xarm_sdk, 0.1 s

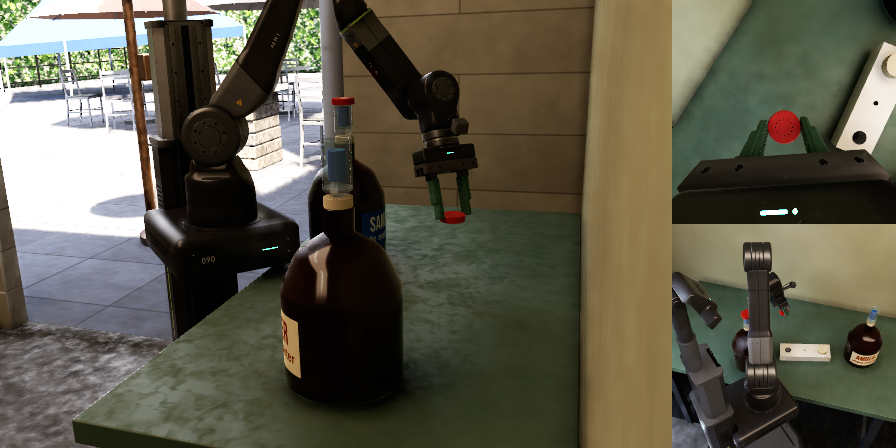R 393 343 882, 31 -3 -95, -11 -99 -1, 46. Camera 1381 -406 1204, -86 44 -27, 46 89 -4
arm.set_servo_cartesian([393.4, 342.9, 882.3, -179.7, -18.2, -6.7])
arm.set_gripper_position(356)

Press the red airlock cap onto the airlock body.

arm.set_servo_cartesian([413.8, 307.7, 918.0, -180.3, -18.5, -7.9])
arm.set_gripper_position(278)
